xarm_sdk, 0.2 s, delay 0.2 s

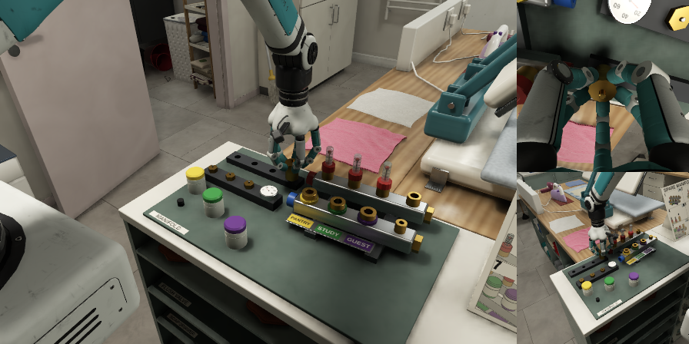R 687 16 68, 0 0 -100, 69 73 0, 27, tips 0 -22 146, 20 -7 145, 13 17 146, -13 18 146, -21 -7 146. Base. Camera 40 -318 538, 69 46 -56, 53 -85 -3
arm.set_servo_cartesian([687.5, 16.4, 67.8, -180.0, 0.1, 136.6])
arm.set_gripper_position(147)
arm.move_thumb(0.0, -21.7, 146.1)
arm.move_index(20.5, -6.8, 145.4)
arm.move_middle(12.6, 17.3, 145.9)
arm.move_ring(-12.8, 17.6, 145.5)
arm.move_little(-20.9, -6.8, 145.5)
base.move(0.0, 0.0, 0.0)

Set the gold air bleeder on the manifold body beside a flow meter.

arm.set_servo_cartesian([687.7, 16.7, 71.8, -180.0, 0.1, 136.6])
arm.set_gripper_position(62)
arm.move_thumb(0.0, -2.1, 134.6)
arm.move_index(-3.5, 1.1, 130.4)
arm.move_middle(-2.9, -5.1, 129.1)
arm.move_ring(2.4, -3.2, 129.6)
arm.move_little(4.1, 1.4, 129.5)
base.move(-0.1, 0.1, 0.0)
